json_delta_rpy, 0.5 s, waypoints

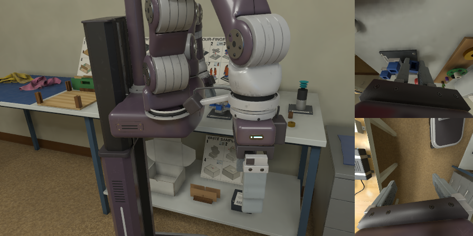R 237 -499 281, 0 0 -100, 0 100 0, 94. L 178 540 61, 36 -22 -91, 52 85 1, 25. Base. Camera 181 -876 557, -13 91 -39, 99 12 -5

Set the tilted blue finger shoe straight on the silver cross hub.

{"right": {"position": {"x": 0.0, "y": -0.4, "z": -0.2}, "rotation": {"roll": 0.1, "pitch": 0.0, "yaw": 0.0}}, "left": {"position": {"x": 13.4, "y": -15.9, "z": 64.1}, "rotation": {"roll": 10.3, "pitch": 16.7, "yaw": -4.9}, "grip": 0.00}, "base": {"forward": -0.1, "left": -0.1, "turn_left": 0.0}}
